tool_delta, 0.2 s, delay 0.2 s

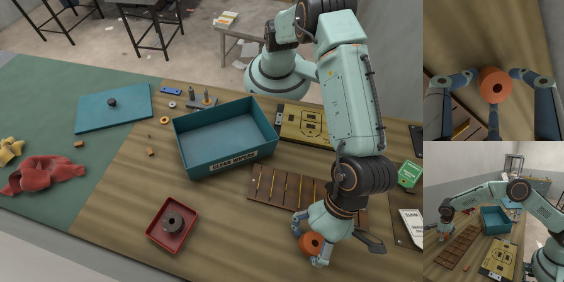R 225 590 59, -11 93 -35, -96 -18 -19, 63, tips 0 -39 146, 34 20 146, -34 20 146. Base. Camera 619, -5 84 54, 100 6 0

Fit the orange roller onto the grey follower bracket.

R500500500500500500493t500505500i499499500m502498500 B500500500
